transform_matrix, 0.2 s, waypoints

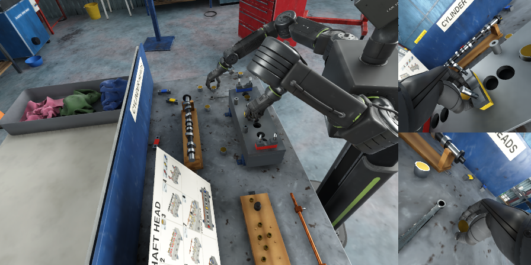R 593 -360 23, 0 0 -100, 95 31 0, 23, tips 12 20 105, 20 55 106, 5 56 105, -8 34 50, -18 33 45. L 355 -25 135, 0 0 -100, -93 -38 0, 23, tips 13 -20 104, 20 -56 105, 5 -56 105, -9 -36 47, -18 -35 43. Base. Camera 380 662 773, 21 -65 -73, -97 -22 -9
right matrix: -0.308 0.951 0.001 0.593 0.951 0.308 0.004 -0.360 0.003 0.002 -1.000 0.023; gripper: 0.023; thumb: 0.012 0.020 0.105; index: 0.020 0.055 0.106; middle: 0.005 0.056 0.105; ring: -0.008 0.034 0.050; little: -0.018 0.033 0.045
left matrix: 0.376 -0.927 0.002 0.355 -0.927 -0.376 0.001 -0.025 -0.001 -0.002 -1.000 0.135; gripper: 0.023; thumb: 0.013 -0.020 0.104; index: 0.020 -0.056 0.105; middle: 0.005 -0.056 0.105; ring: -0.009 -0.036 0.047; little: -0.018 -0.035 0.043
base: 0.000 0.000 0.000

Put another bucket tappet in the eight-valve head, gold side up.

right matrix: -0.309 0.951 0.001 0.593 0.951 0.309 0.003 -0.360 0.003 0.002 -1.000 0.029; gripper: 0.009; thumb: 0.014 0.041 0.099; index: 0.018 0.043 0.103; middle: 0.005 0.049 0.103; little: -0.017 0.033 0.045
left matrix: 0.376 -0.927 0.002 0.355 -0.927 -0.376 0.001 -0.025 -0.001 -0.003 -1.000 0.135; gripper: 0.009; thumb: 0.014 -0.035 0.100; index: 0.019 -0.049 0.103; middle: 0.005 -0.049 0.102
